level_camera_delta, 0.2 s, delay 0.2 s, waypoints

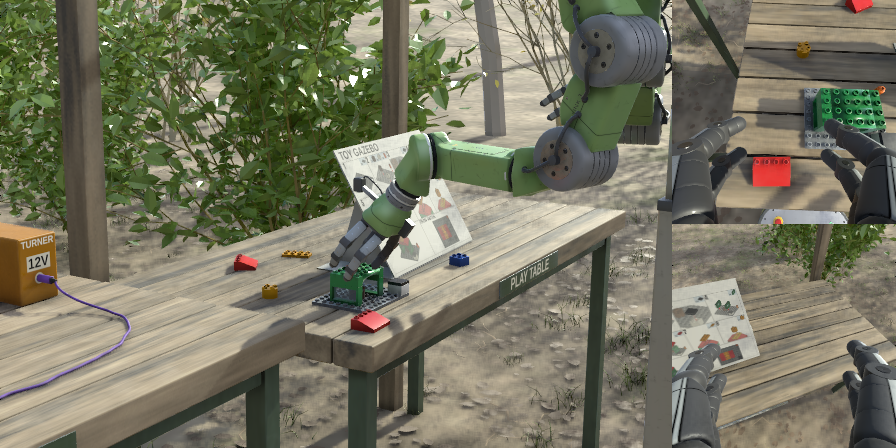R 537 245 2427, -52 58 63, 77 -1 64, 126, tips 18 -74 147, 18 74 147, -18 74 147, -18 -74 147. L 38 473 1870, -49 82 30, 52 0 85, 80, tips 18 49 147, 18 -47 147, -18 -49 146, -18 50 147. Base. Camera 585, 0 21 98, 100 0 0

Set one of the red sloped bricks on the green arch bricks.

R500500500500499499500i500500500m500500500r500500500 L511535470500498500491t500495501i500508500m500510500r500490500 B500500500
